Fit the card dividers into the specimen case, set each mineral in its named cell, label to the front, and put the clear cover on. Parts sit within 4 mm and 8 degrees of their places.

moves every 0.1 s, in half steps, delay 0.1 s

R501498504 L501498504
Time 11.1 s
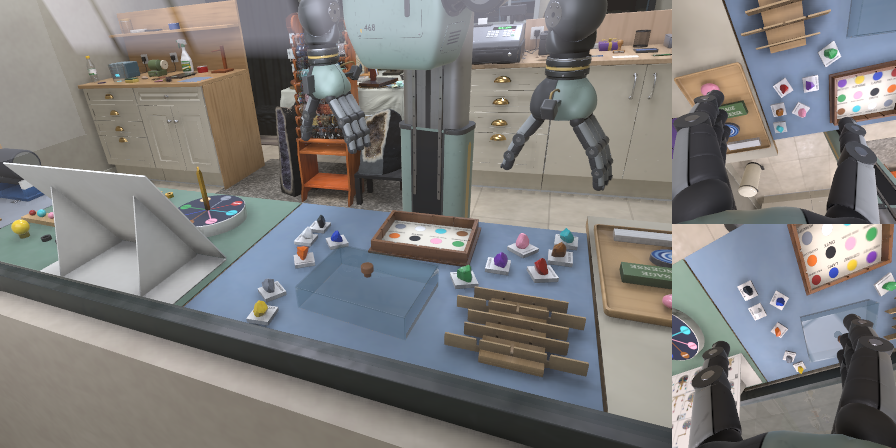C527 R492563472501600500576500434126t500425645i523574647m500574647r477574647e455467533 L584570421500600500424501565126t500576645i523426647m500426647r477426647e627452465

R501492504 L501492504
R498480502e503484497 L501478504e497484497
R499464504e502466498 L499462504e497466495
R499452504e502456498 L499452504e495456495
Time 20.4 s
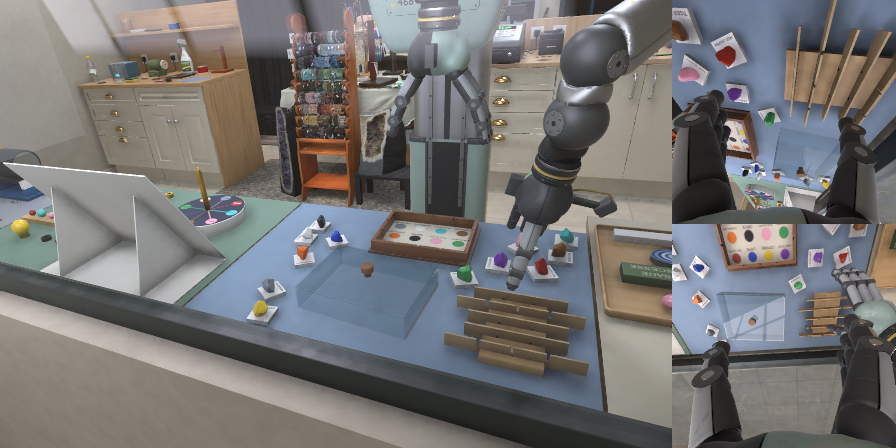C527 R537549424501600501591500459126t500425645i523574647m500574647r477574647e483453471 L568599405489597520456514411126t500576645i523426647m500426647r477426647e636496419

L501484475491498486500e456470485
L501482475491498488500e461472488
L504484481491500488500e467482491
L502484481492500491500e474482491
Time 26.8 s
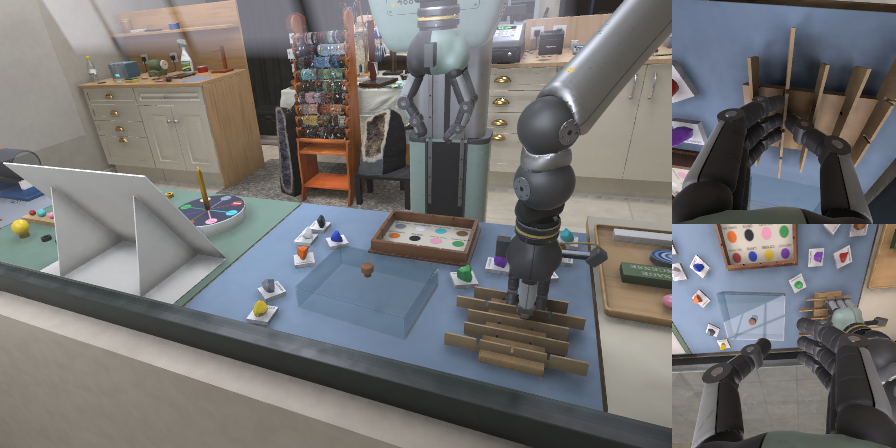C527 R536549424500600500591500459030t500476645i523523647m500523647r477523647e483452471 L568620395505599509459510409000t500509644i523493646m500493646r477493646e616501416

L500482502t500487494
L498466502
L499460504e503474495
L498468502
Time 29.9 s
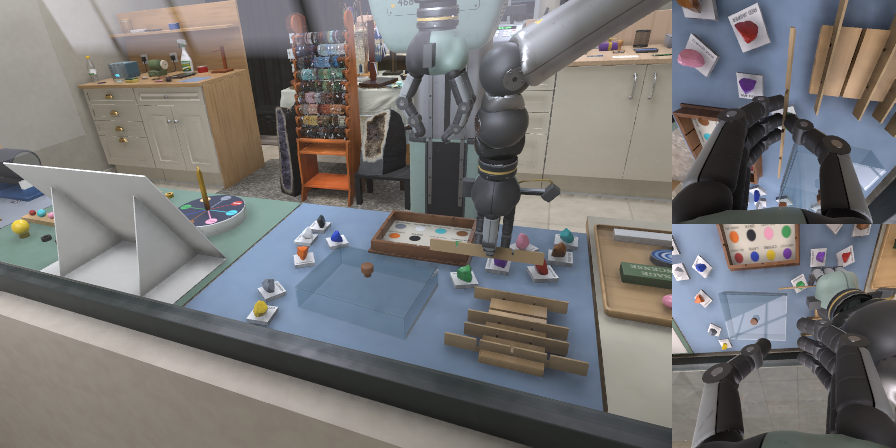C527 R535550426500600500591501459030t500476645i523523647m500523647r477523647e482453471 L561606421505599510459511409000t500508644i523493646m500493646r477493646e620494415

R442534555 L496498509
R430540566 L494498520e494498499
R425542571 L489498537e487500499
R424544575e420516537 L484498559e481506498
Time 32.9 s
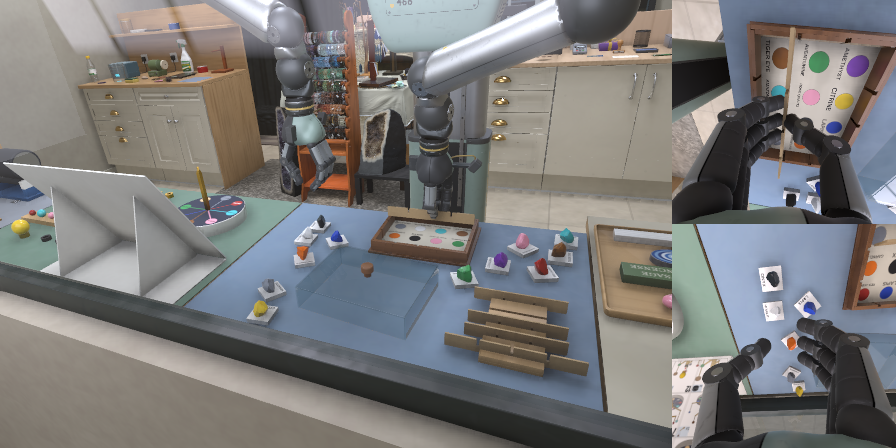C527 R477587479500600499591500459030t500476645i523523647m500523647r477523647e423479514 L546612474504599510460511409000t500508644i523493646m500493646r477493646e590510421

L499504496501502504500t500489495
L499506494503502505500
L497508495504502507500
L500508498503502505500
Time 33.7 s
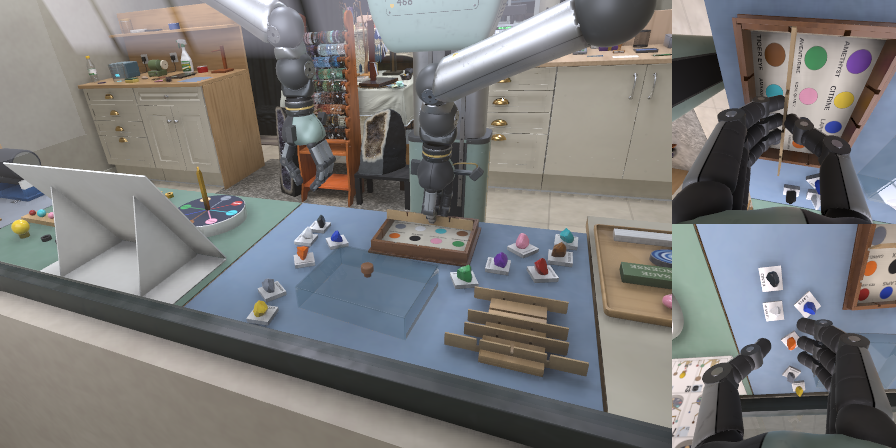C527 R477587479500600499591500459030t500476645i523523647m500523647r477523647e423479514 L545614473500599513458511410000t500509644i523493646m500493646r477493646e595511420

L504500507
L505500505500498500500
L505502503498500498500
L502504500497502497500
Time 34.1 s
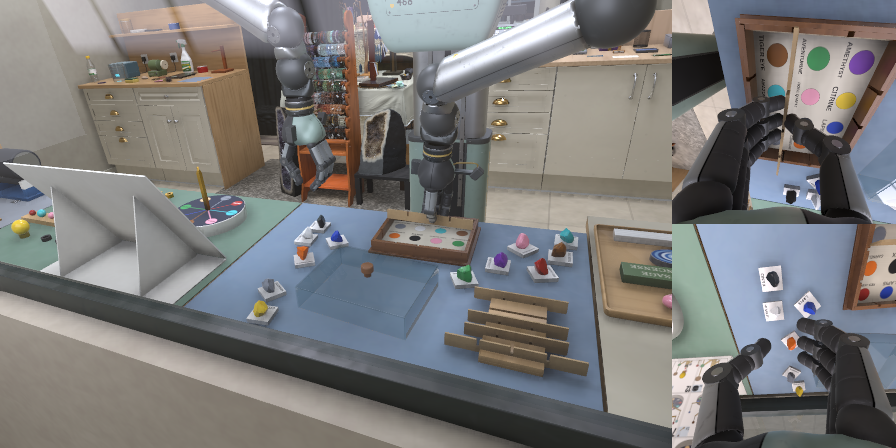C527 R477587479500600499591500459030t500476645i523523647m500523647r477523647e423479514 L546614474500599512459511410000t500509644i523494645m500493646r477492646e595512420

L502504498499502496500
L502504498499502496500
L502506498497500497500
hold
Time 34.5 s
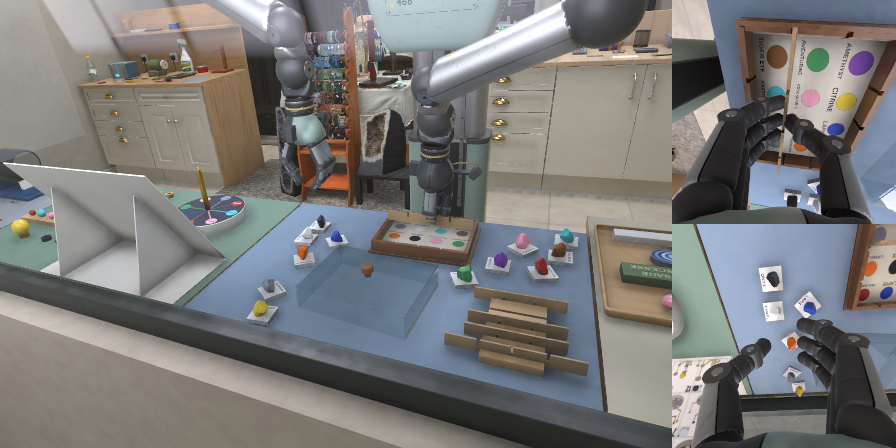C527 R477587479500600499591500459030t500476645i523523647m500523647r477523647e423479514 L545615473503599511458511410000t500508644i523494646m500493646r477493646e593512421

L502504498500498498500
L502504498500496500500
L501506496500496500500
hold
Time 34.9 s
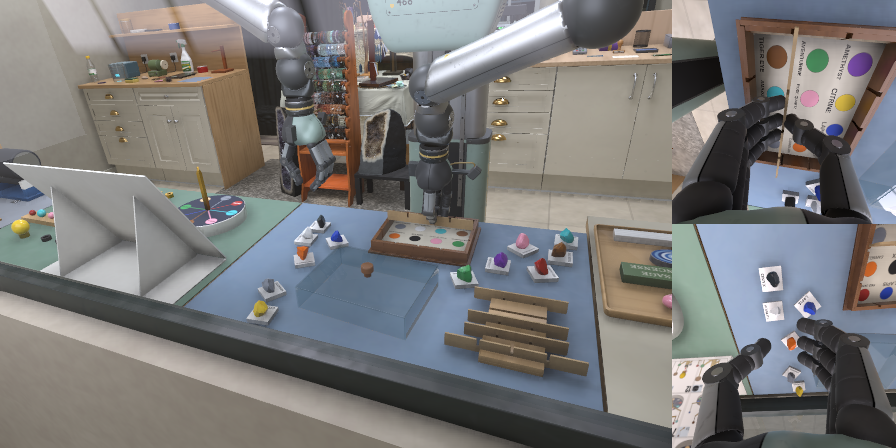C527 R477587479500600499591500459030t500476645i523523647m500523647r477523647e423479514 L545615473503599511459511409000t500508644i523494645m500493646r477492646e592512421

L502506500i500506498r500510496
L502508502498500500500
L502510502498502500500
hold
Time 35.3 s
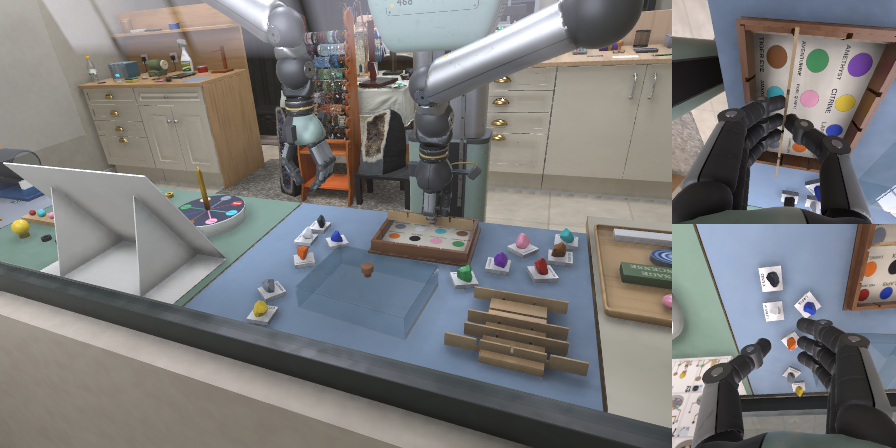C527 R477587479500600499591500459030t500476645i523523647m500523647r477523647e423479514 L545615473504599511459511409000t500508644i523494646m500493646r477492646e592512421

hold
L502506500
L502504500
L502500500
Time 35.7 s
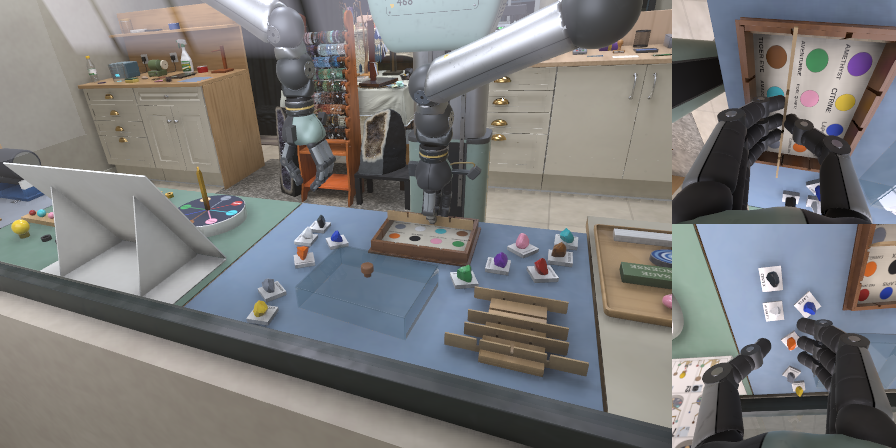C527 R477587479500600499591500459030t500476645i523523647m500523647r477523647e423479514 L545615473504599511459511410000t500508644i523493646m500493646r477492646e591512421

L502494500
L502492502
L502492502
hold
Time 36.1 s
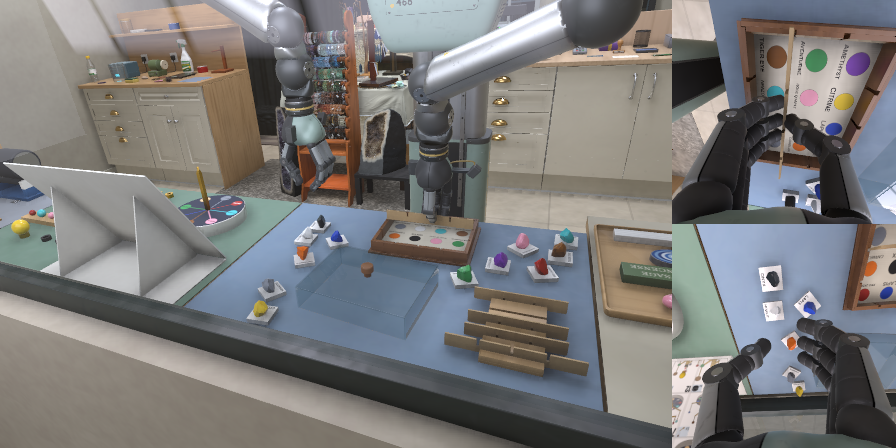C527 R477587479500600499591500459030t500476645i523523647m500523647r477523647e423479514 L545614473504599510459511410000t500509644i523493646m500493646r477493646e591511421

hold
hold
L502498502499500504500
L503500503500498508500
L505502503
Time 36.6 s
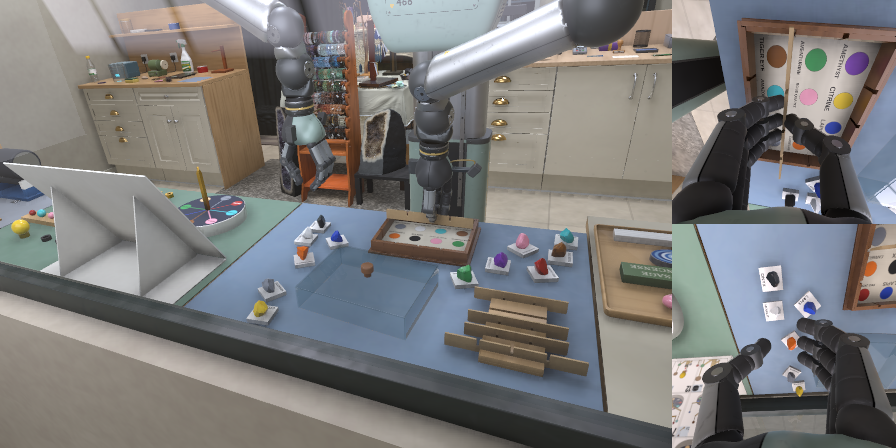C527 R477587479500600499591500459030t500476645i523523647m500523647r477523647e423479514 L545614473502599510459510409000t500509644i523493646m500493646r477493646e592511420

L505504503501500504500
L502502500
L500500498500502502500
L499500496
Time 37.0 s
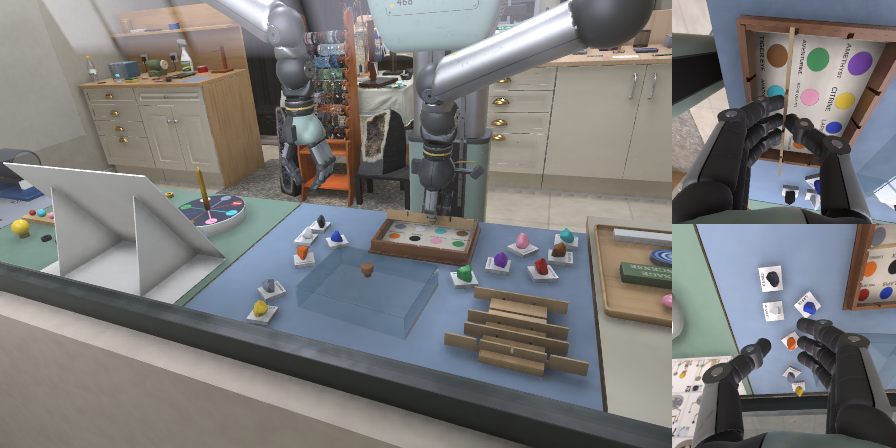C527 R477587479500600499591500459030t500476645i523523647m500523647r477523647e423479514 L546614473499599511459509409000t500509644i523493646m500493646r477493646e595512420

L499500496500502500500
L502500500
L502502502498500498500i500509496r500508496
L505504503497498497500
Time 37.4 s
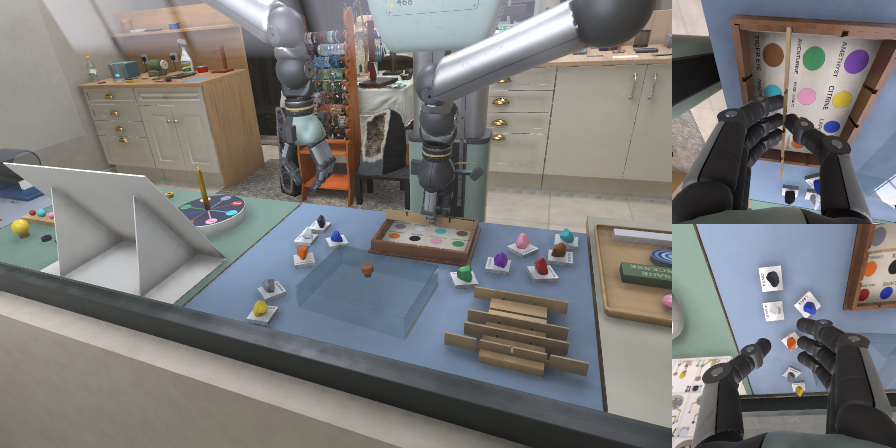C527 R477587479500600499591500459030t500476645i523523647m500523647r477523647e423479514 L545614473499599511458509410000t500509644i523492646m500493646r477494646e595512420

L505504503497498495500
hold
L502502502499500496500
L502502502499502496500
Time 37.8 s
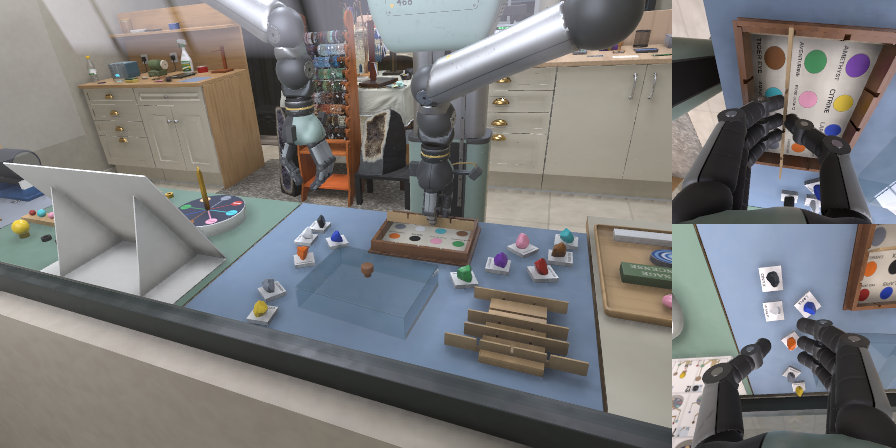C527 R477587479500600499591500459030t500476645i523523647m500523647r477523647e423479514 L546615473502600509459509409000t500509644i523493646m500493646r477494646e592512421

L503502503
L503500505500504500500
hold
hold
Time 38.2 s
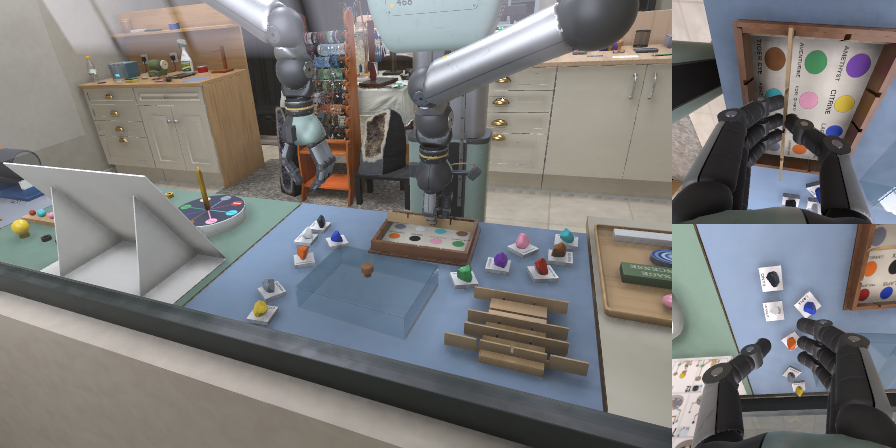C527 R477587479500600499591500459030t500476645i523523647m500523647r477523647e423479514 L546616473504600509458509410000t500509644i523493646m500493646r477494646e591513421

L502500502
L502502502500498500500
L500502500
hold
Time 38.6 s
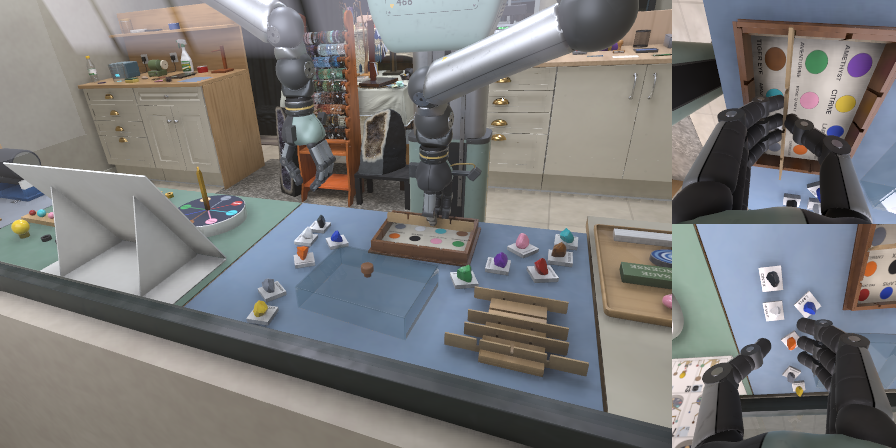C527 R477587479500600499591500459030t500476645i523523647m500523647r477523647e423479514 L546616473504600509458509410000t500509644i523493646m500493646r477494646e591513421

hold
hold
L502504502498498500500
L502510502
L502516500500500500500
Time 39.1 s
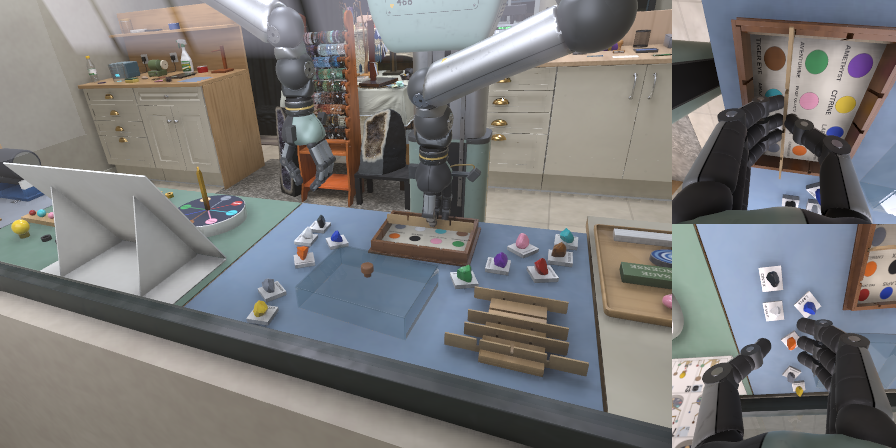C527 R477587479500600499591500459030t500476645i523523647m500523647r477523647e423479514 L546617473504600508459509409000t500509644i523493646m500493646r477493646e590513422

L502518500
L502516502
L500512502
hold
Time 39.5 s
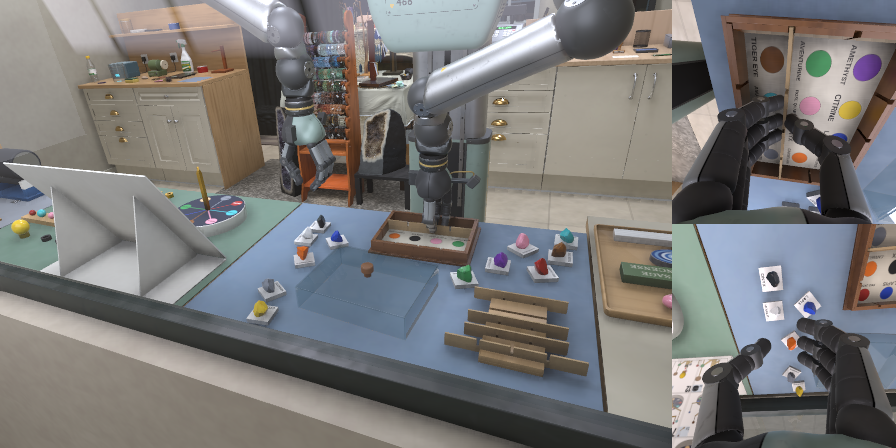C527 R477587479500600499591500459030t500476645i523523647m500523647r477523647e423479514 L546621473504600508458509410000t500509644i523493646m500493646r477494646e590515422

hold
Lt500491496i500506497m500505498r500505498
Lt500497499i500502499m500502499r500502499
L502502502t500501500i500499500m500499500r500499500
hold
Lt500501500i500499500m500499500r500499500
Lt500501500m500499500
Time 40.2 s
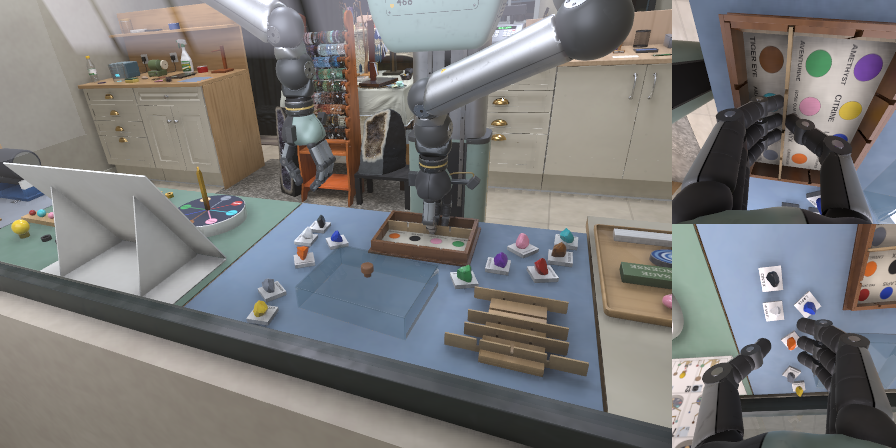C527 R477587479500600499591500459030t500476645i523523647m500523647r477523647e423479514 L545621473504600508458509410001t500510644i523491646m500492646r477492646e590516423

Lt500503500i500497500m500497500r500497500
Lt500504500i500496500m500496500r500496500
Lt500504500i500497500m500497500r500497500
Li500497500m500497500r500497500
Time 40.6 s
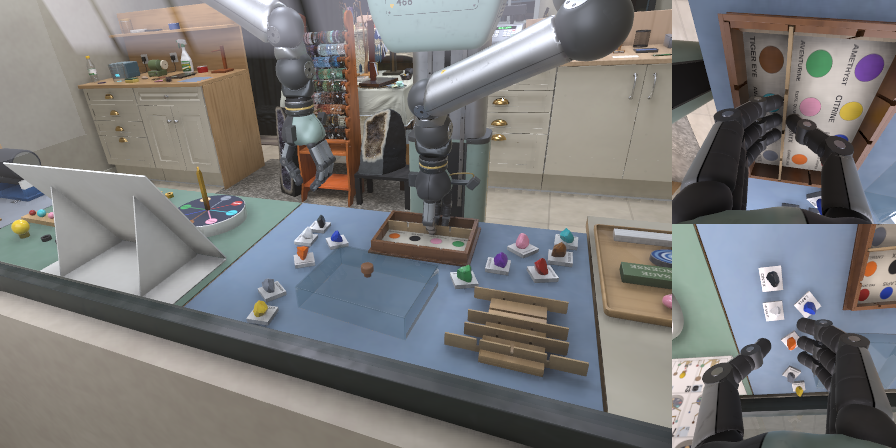C527 R477587479500600499591500459030t500476645i523523647m500523647r477523647e423479514 L545621473504600508458509410005t500512644i523489646m500489646r477490646e590516423

hold
L502490502i500498500r500498500
L502480500t500501501
L502470491m500499501r500499501e498472490
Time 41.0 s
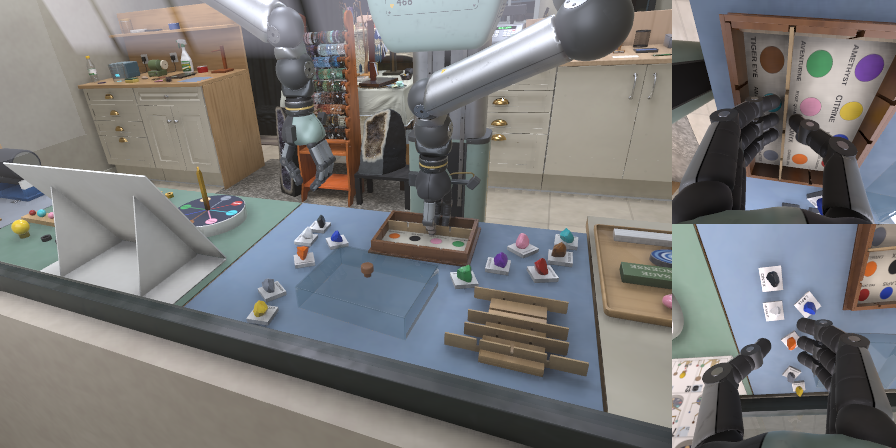C527 R477587479500600499591500459030t500476645i523523647m500523647r477523647e423479514 L546621473504600508458509410010t500515644i523486646m500487646r477487646e590516422

L504462481e505464487
L507462458
L510470432
L513484407
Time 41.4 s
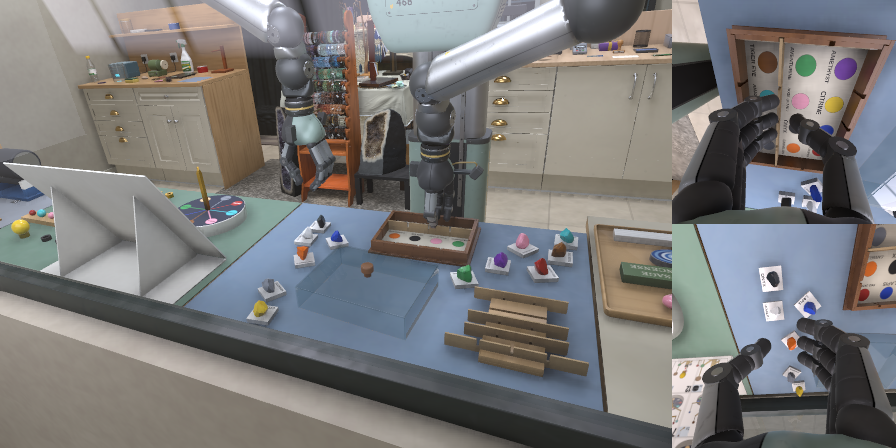C527 R477587479500600499591500459030t500476645i523523647m500523647r477523647e423479514 L546613468504600508458509409012t500516645i523486646m500485647r477486647e593509420

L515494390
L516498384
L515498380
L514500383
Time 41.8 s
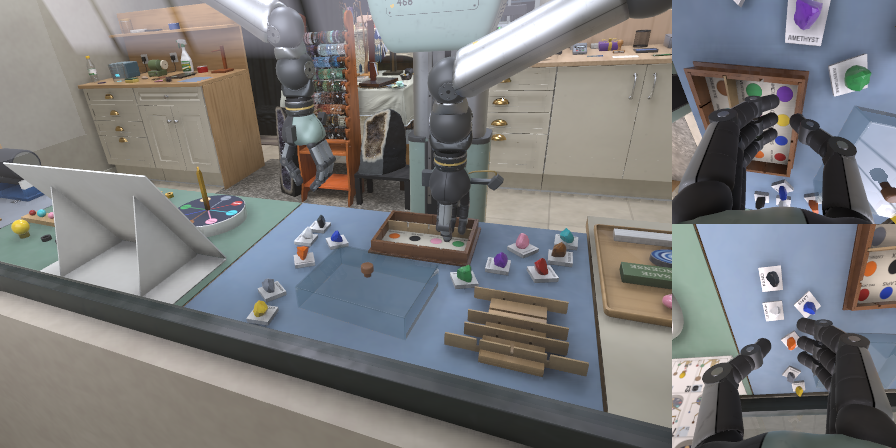C527 R477587479500600499591500459030t500476645i523523647m500523647r477523647e423479514 L549611445504600509459510409012t500516645i523486646m500486647r477486647e605502416

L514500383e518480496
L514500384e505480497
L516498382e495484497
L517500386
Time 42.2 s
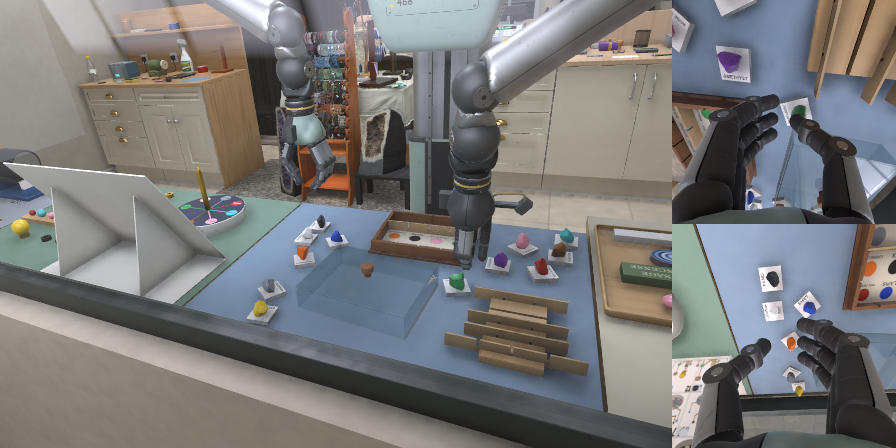C527 R477587479500600499591500459030t500476645i523523647m500523647r477523647e423479514 L552611419504600509459510409012t500516645i523486646m500486647r477486647e610497415

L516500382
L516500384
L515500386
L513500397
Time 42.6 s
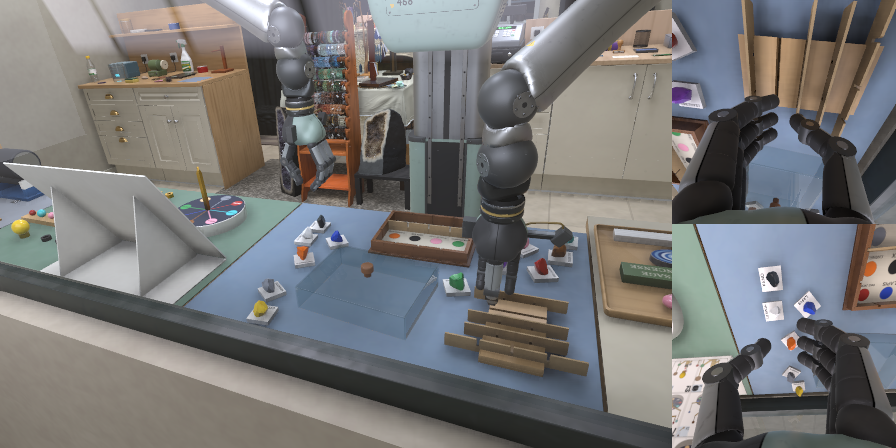C527 R477587479500600499591500459030t500476645i523523647m500523647r477523647e423479514 L556611393504599509459510409012t500516645i523486646m500486647r477486647e607496415

L512498414
L509498437
L507500464
L505498485500498500500
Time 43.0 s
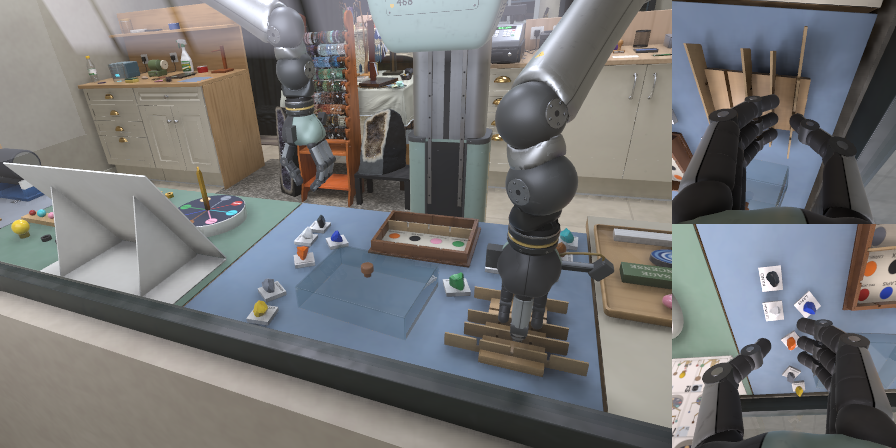C527 R477587479500600499591500459030t500476645i523523647m500523647r477523647e423479514 L558611374504599509459510410012t500516645i523486646m500486647r477486647e596499417

hold
L502498502
hold
hold
hold
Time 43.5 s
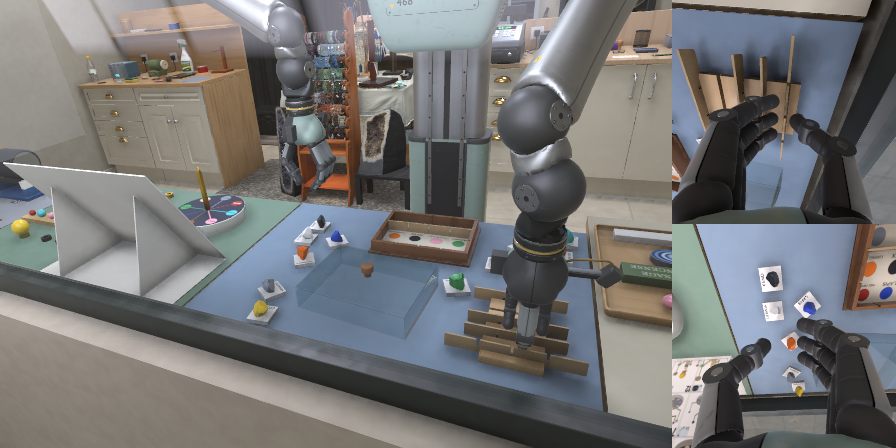C527 R477587479500600499591500459030t500476645i523523647m500523647r477523647e423479514 L558611371504599510459510409012t500516645i523486646m500486647r477486647e594501417

hold
hold
L503498505
hold
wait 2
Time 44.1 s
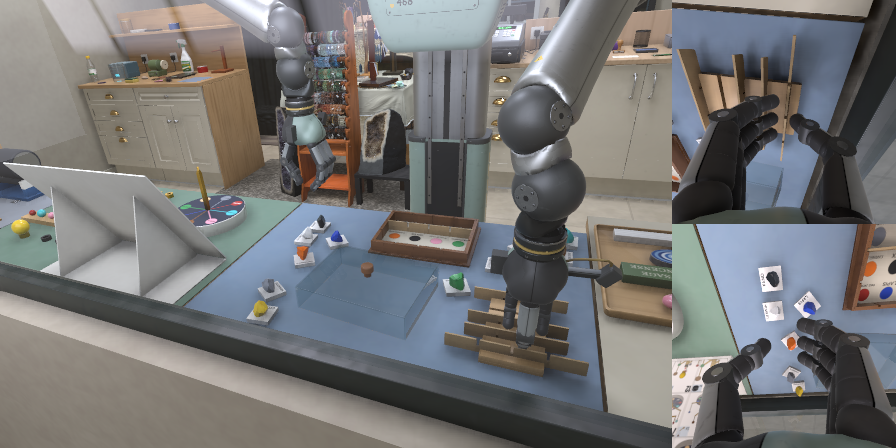C527 R477587479500600499591500459030t500476645i523523647m500523647r477523647e423479514 L558611372504599509459510409012t500516645i523486646m500486647r477486647e594500417

L501502504
L501506504
L501512504
L501518504
L501524504
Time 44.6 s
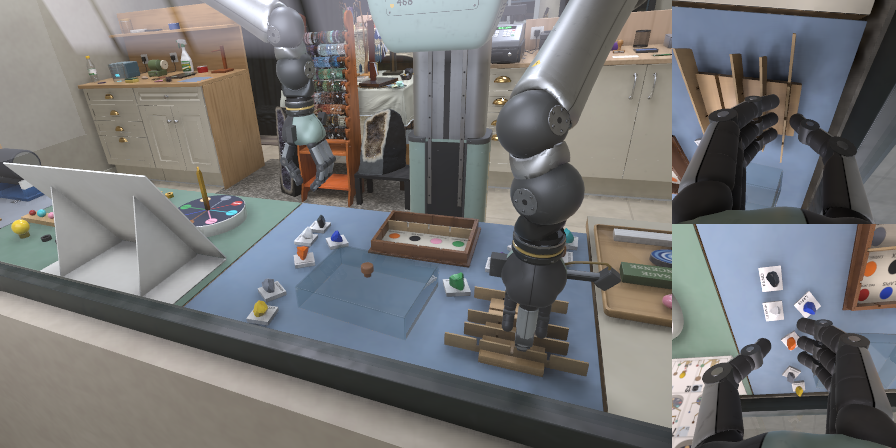C527 R477587479500600499591500459030t500476645i523523647m500523647r477523647e423479514 L558613372504599509459510409012t500516645i523486646m500486647r477486647e593502418

L503524503
L503520503
L503518503
L501512504
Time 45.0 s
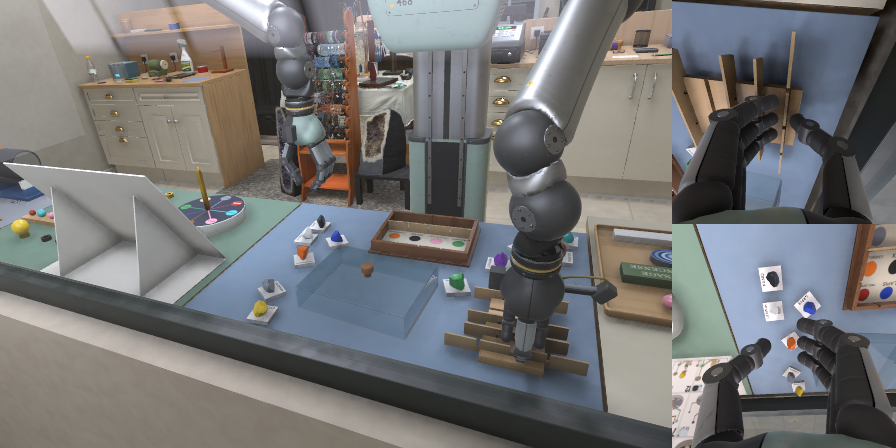C527 R477587479500600499591500459030t500476645i523523647m500523647r477523647e423479514 L558618372504599510459510409012t500516645i523486646m500486647r477486647e590506419

L503506503
L503504505
Lt500501500
Lt500501500i500501500m500503499r500503499
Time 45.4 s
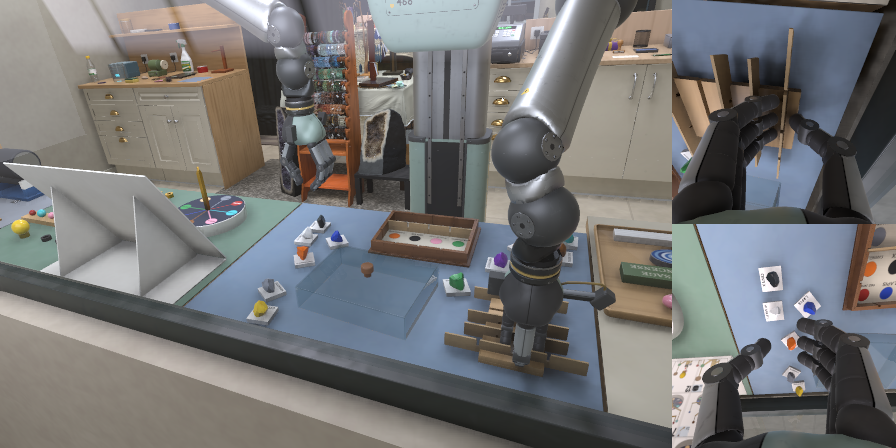C527 R477587479500600499591500459030t500476645i523523647m500523647r477523647e423479514 L558620371504600509459510409012t500515645i523486646m500486647r477486647e589508420

Li500504500m500506499r500506499
Lm500506500r500506500
Li500505500
Li500505500m500504500r500504500
